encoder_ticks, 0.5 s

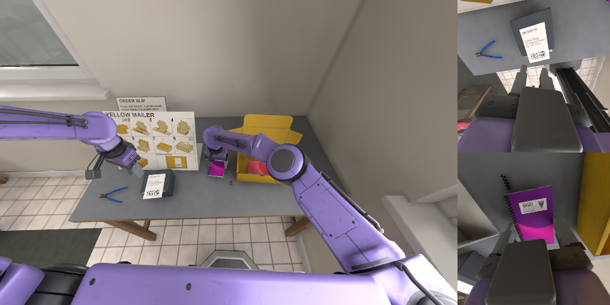R joints 89 -17 49 39 -36 -76 76, 562 79 40, 1 0 -100, -9 -100 0, 78. L joints 170 25 -10 125 -19 -51 6, 397 350 221, 0 0 -100, -29 -96 0, 29. Torso joints 765. Base. Camera 126 3 694, 62 2 -79, 4 -100 0
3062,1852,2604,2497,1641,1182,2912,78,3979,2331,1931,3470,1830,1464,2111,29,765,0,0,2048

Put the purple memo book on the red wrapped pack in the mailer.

3089,1861,2609,2521,1656,1171,2921,72,3979,2331,1931,3470,1830,1464,2111,29,765,0,0,2048
